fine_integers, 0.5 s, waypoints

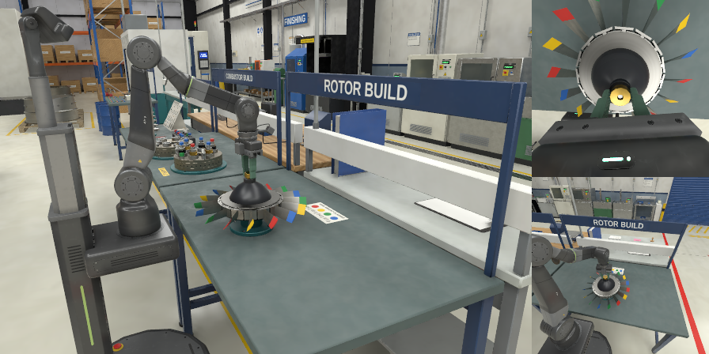R 431 -155 205, 0 0 -100, 15 -99 0, 36. Base. Camera -49 -1368 593, 39 87 -29, 91 -42 -3
43092,-15500,20541,-31321,-2367,-5,3578,0,0,0

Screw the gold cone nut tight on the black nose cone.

43119,-15459,20595,-31336,-2090,10,4857,2,10,1
